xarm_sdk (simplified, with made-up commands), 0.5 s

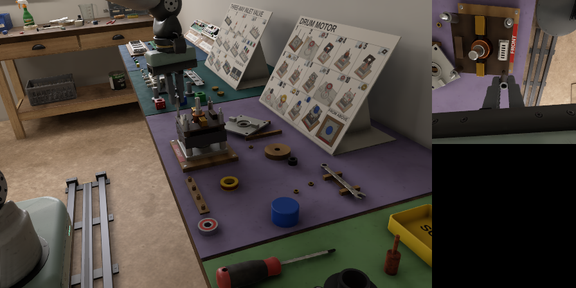R 438 270 143, 0 0 -100, -99 -17 0, 11. Camera 300 -566 442, 24 86 -46, 95 -30 -7
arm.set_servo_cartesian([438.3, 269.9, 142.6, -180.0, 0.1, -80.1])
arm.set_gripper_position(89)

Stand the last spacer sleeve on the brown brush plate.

arm.set_servo_cartesian([438.0, 269.2, 117.6, -180.0, 0.1, -80.1])
arm.set_gripper_position(0)
